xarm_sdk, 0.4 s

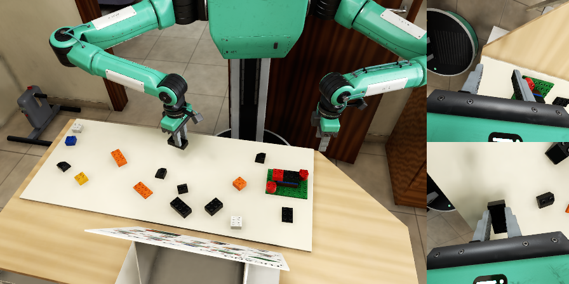R 444 -256 89, 0 0 -100, 89 -45 0, 25. L 460 200 91, 1 -1 -100, 100 -5 1, 52. Base. Camera 1188 -88 877, -68 -6 -73, -3 100 -5
right.set_servo_cartesian([443.5, -256.4, 89.4, 180.0, 0.0, 63.3])
right.set_gripper_position(190)
left.set_servo_cartesian([460.4, 199.7, 91.4, 179.3, 0.3, 87.0])
left.set_gripper_position(399)
base.move(0.0, 0.0, 0.0)

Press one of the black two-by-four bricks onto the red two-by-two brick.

right.set_servo_cartesian([482.5, -154.9, 98.1, 180.1, -0.1, 69.3])
right.set_gripper_position(0)
left.set_servo_cartesian([453.1, 208.1, 90.2, 179.4, 0.1, 87.2])
base.move(0.0, 0.1, 0.0)
